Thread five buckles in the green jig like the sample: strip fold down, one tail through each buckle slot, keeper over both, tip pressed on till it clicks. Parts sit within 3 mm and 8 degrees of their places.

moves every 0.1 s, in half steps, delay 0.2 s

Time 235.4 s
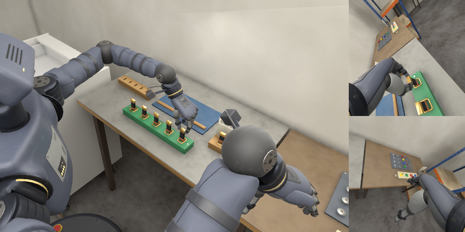C541 R552615322500600500598500522096t515488623i521606624m504606625r487607622l472604602e481606265 L515675436500600500423500564008t515470624i515438625m507455563r490458556l478458551e435631502

L499506502
L499506502
L500506500
hold
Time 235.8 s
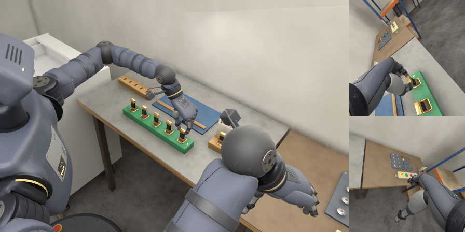C541 R552615322500600500598500522096t515488623i521606624m504606625r487607622l472604602e481606265 L515676436500600500424500564008t516470624i515438625m507455563r490457556l478458551e435632502

hold
Lt501492498i501508498
Lt500501500i500501500
Lt500502500i500498500
Lt500502500i500497500
Lt500503500i500497500
hold
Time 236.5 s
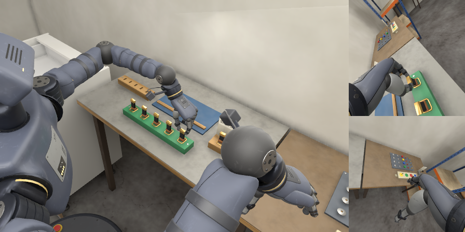C541 R552615322500600500598500522096t515488623i521606624m504606625r487607622l472604602e481606265 L515676436500600500424500564011t516472624i515436626m507455563r490457556l478458551e435632502

Lt500501500i500498500m500501503r500501502l500501502
Li500498500m500501507r500501503l501502503
L500492500m499501508r500502507l501502506
L500480500m499500503r500500505l500501504
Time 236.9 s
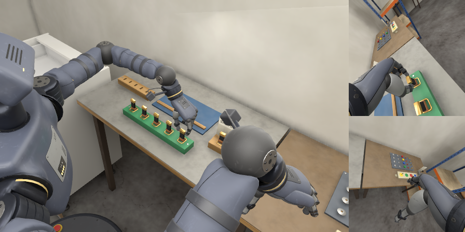C541 R552615322500600500598500522096t515488623i521606624m504606625r487607622l472604602e481606265 L515677436500600500424500564014t516474624i515433626m507456563r490458556l478458551e435632502

L500472500t500501500m500500502r500501503
L497474500502502501500m500500502r500500502l500500502
L497482500502504501500m500499503r500500502
L499490502m500500502r500500502
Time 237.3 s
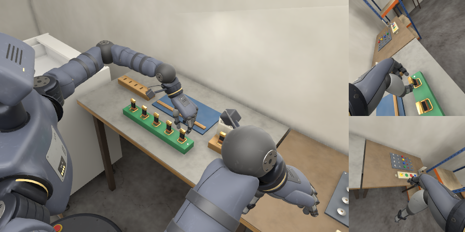C541 R552615322500600500598500522096t515488623i521606624m504606625r487607622l472604602e481606265 L515673436500600500424500564015t516474624i515432626m506457570r490459562l478460557e435631502

Lm500500502r500500502l500500501
L500500500m500500502l500500501
hold
Lr500501501
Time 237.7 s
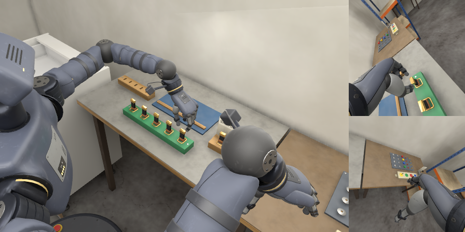C541 R552615322500600500598500522096t515488623i521606624m504606625r487607622l472604602e481606265 L514671436500600500425499566015t515475624i515431626m506457573r490459565l478461559e435630502

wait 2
Lt499492500i500509500
Lt500498500i500503500
Lt500492499i501508498m500500499r500499499l501500499
Lt500496500i501506500m500500501r500499500l501500501
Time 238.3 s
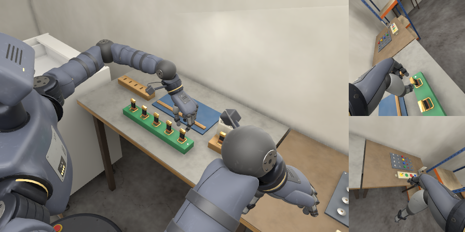C541 R552615322500600500598500522096t515488623i521606624m504606625r487607622l472604602e481606265 L514671436500600500425499566010t515472624i515435626m506456574r490460566l478461559e435630502

Lt500497500i500504500
Lt500498501i500503501m500500501r500500501
Lt500498500i500501500
Lt500494498i501507498m500500499r500500499l500500499
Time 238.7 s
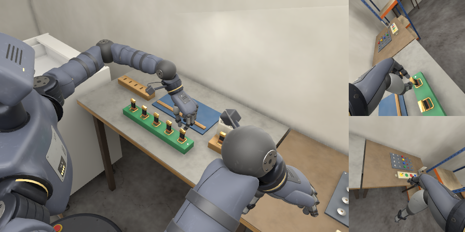C541 R552615322500600500598500522096t515488623i521606624m504606625r487607622l472604602e481606265 L514671436499600500425499566003t515467624i516441625m506457575r490459566l479461560e435630502

Lt500497500i500501500r499500500l500501500
Lt500495499i501505499r500500499l500500499
L500504500t501490497i502509496m500500497r500500497l500500497
L498512499498498499500t500501500i500498500m500500501r500501500l500500501e496500502
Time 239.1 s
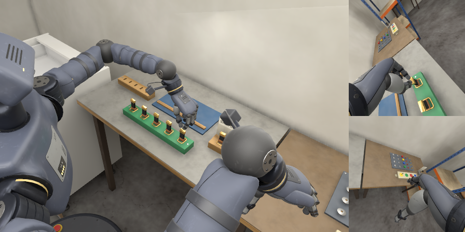C541 R552615322500600500598500522096t515488623i521606624m504606625r487607622l472604602e481606265 L514671436499600500425499566000t515463624i516445625m506456574r490460566l479461560e435630502

L498516499m500500501r500500501l500500501e496500502
L500514500
L500514500
L499518502
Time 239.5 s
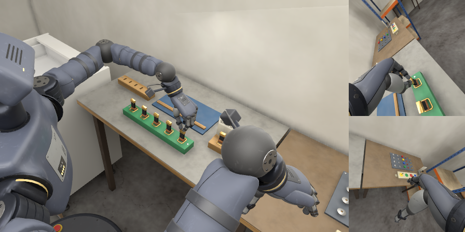C541 R552615322500600500598500522096t515488623i521606624m504606625r487607622l472604602e481606265 L514673435500600500424500565000t515462624i517445625m506457574r490460566l479461560e435630502

L499526502t500494498i500505498m500500499r500500499l500500499
L500536503t501487496i501510496m500500497r500500497l500500497
L500538503t501484495i502513495l501500497
L500532503t502485495m500500497r500500497
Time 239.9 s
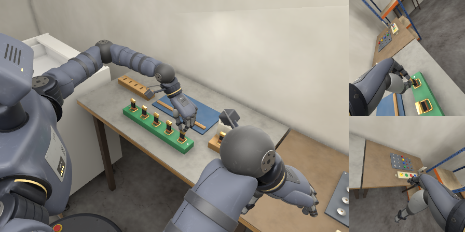C541 R551615322500600500598500522096t515488623i521606624m504606625r487607622l472604602e481606265 L514674435501600499424501565000t515463623i517446624m506456574r490460565l479461559e435631502

L502524501m500500497r500500497l501499498
L504510501i501507497m500500497l501500498
L504504501i501506497m500500497r500500497l500500498
L502502501t502488496i501506498m500500497r500500497l500500498
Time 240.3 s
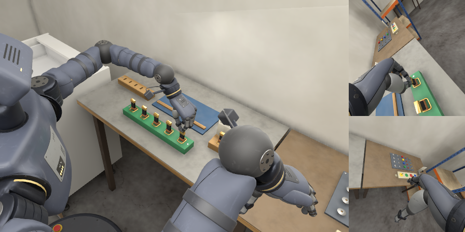C541 R551615322500600500598500522096t515488623i521606624m504606625r487607622l472604602e481606265 L514675435501600500424501565000t515461623i517451622m507456569r490460562l479460556e434631502

Lt502490496i501505498m500500497l500500498
Lt502491497i501505498m500500497r500499497l500499498
Lt501493498i500503499m500500497l500499498
Lt501494498i500502499m500499498
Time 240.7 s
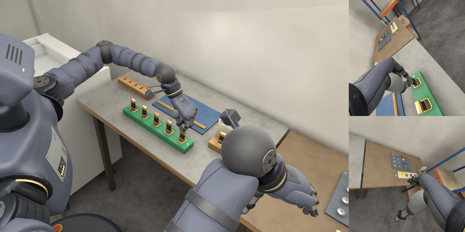C541 R552615322500600500598500522096t515488623i521606624m504606625r487607622l472604602e481607265 L514675436500600500424500565000t515460623i517450623m507456566r491460559l479460553e435631502

Lt501495499i500501500r499500500
L500500500t501500500i500497501m500501504r500501502l501501503
L500494500t501505501i499492502m500501504r500500505l501502507
L500486500t500506501i498491502m500501508r500501505l500501506
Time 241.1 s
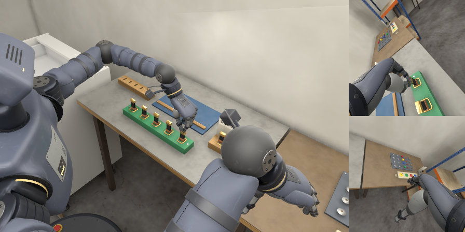C541 R552615322500600500598500522096t515488623i521606624m504606625r487607622l472604602e481606265 L514675435500600500424500565000t515460623i517449623m507455564r490459557l479459552e435631502

L488484511
L466486529m500500505r500500502l500500502
L445492548i500499500r500500502
L433498557m499500502r500500502
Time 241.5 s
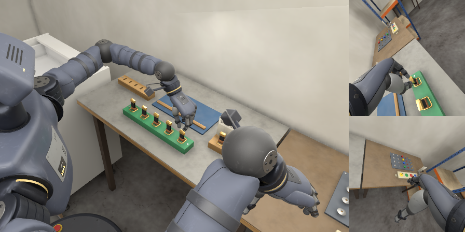C541 R552615322500600500598500522096t515488623i521606624m504606625r487607622l472604602e481606265 L512672437500600500424500565002t515466624i516440625m507457572r490460562l479461558e434631502

L445502546r500500502l500500501
L474502523
Lr500500502
hold
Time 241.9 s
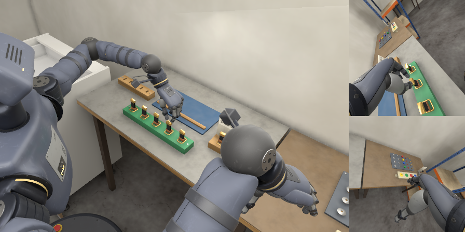C541 R552615322500600500598500522096t515488623i521606624m504606625r487607622l472604602e481606265 L501672447501600499424501565003t515466624i516440625m506457574r490460565l479461559e419631508

L501500498
hold
Lt500497500i500503500
L500506500t501495499i501504499r500499499l500500499
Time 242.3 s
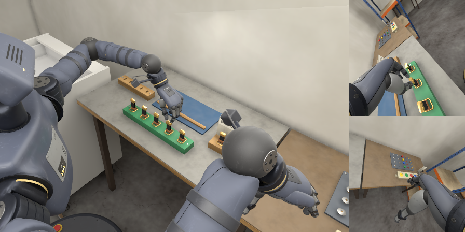C541 R552615322500600500598500522096t515488623i521606624m504606625r487607622l472604602e481606265 L501672447500600500424500565003t515466624i516440625m506457574r490460566l479461560e418631508

L500510500t500498500i500503500r500499500l501500500e496494499
L500512500t501495499i501505499m500500499r500500499l500500499
L500512500t500501501i500500501m501500500r499500500l500500501
L500518500
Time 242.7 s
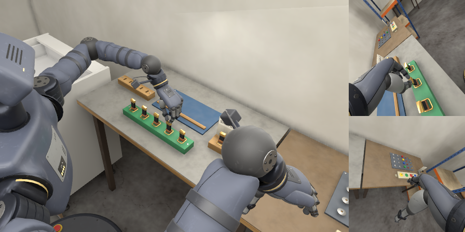C541 R552615322500600500598500522096t515488623i521606624m504606625r487607622l472604602e481606265 L501673447500600500424500565000t515463624i516443625m506457574r490460566l479461559e418631508

L499524502i499498500m500500501
L499532502
L499540502t500501500i499497501
Lt500501500i499496501
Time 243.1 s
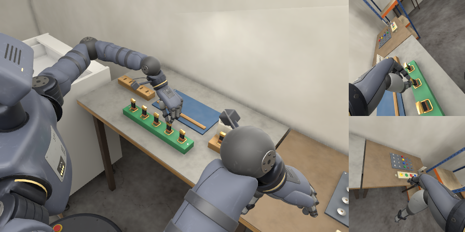C541 R551615322500600500598500522096t515488623i521606624m504606625r487607622l472604602e481606265 L501674447501600500424501565000t515463624i516445625m506457574r490460566l478461560e418631508

Li499495502
L499520504i499494502
L498508506i499493502
L499506504i499493502
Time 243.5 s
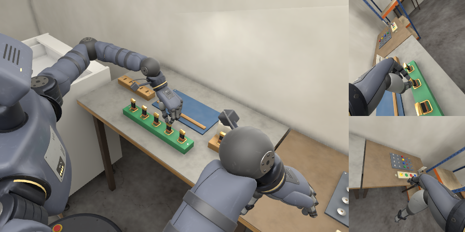C541 R551615322500600500598500522096t515488623i521606624m504606625r487607622l472604602e481606265 L501675446502600499424502565000t515465625i516446624m506457575r490460566l478461560e418631508

Li499493502
L499508502
hold
Lt500499500i499497501
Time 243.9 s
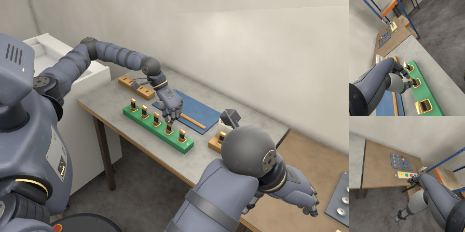C541 R552615322500600500598500522096t515488623i521606624m504606625r487607622l472604602e481606265 L501674447501600499424501565000t515464625i516442626m506457575r490460566l478461560e418631508

Lt500502500i498494501
L499506502
L499502502i499494500
L502494501i499494500
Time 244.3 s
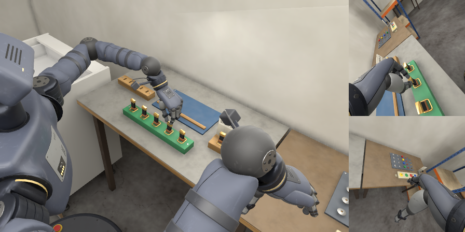C541 R552615322500600500598500522096t515488623i521606624m504606625r487607622l472604602e481606265 L501674447501600499424501565001t515465625i515440626m506457575r490460566l478461560e418631508

L497488503t500501500
L476484520i500502500
L453488539i500504499
L439496553
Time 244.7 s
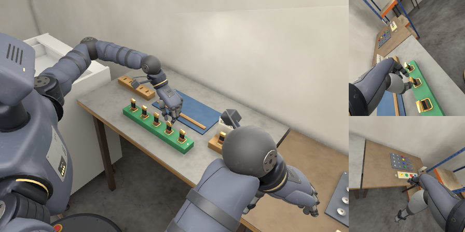C541 R552615322500600500598500522096t515488623i521606624m504606625r487607622l472604602e481606265 L500673448500600500424500565005t515466625i515435626m506457575r490460566l478461560e417631508

L437502555i500502499
L459502534i500501500
hold
hold
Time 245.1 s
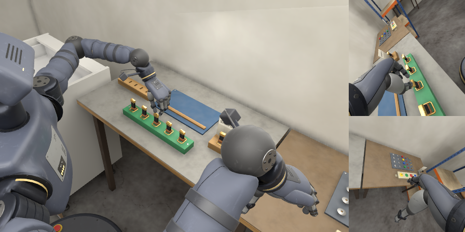C541 R552615322500600500598500522096t515488623i521606624m504606625r487607622l472604602e481606265 L488672458500600500424501565003t515467625i515439625m506457575r490460566l478461560e402631510

hold
hold
L499500502
L499502502t500497499i500502499l500500499
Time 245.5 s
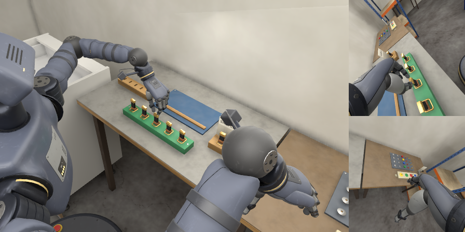C541 R552615322500600500598500522096t515488623i521606624m504606625r487607622l472604602e481606265 L488672458500600500424500565003t515467625i515440626m506457575r490460566l478461560e400631510

L500508500t501492498i501508498m500500498r501500499l501500498
L500512500t500497499i500502499m500500499r501500500l501500500
L500514500t501493498i501506498m500500498r500500499l501500499
L500514500t501489496i502510496m500500497r500500497l500500497
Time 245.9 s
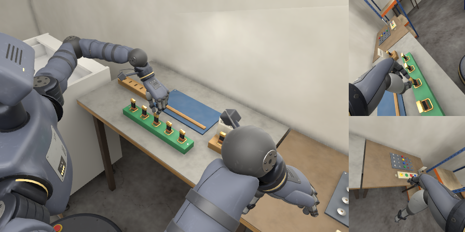C541 R552615322500600500598500522096t515488623i521606624m504606625r487607622l472604602e481606265 L488673458500600500424500565000t515462623i516444624m506457574r490460565l479461559e400631510

L500520500t501487495i502512495l500500497
L500528500m500500497r500500497
L501534498t501489496i501508497m500500497r500500497l501499498
L501534498t501493498i501503500m500500497l501499498
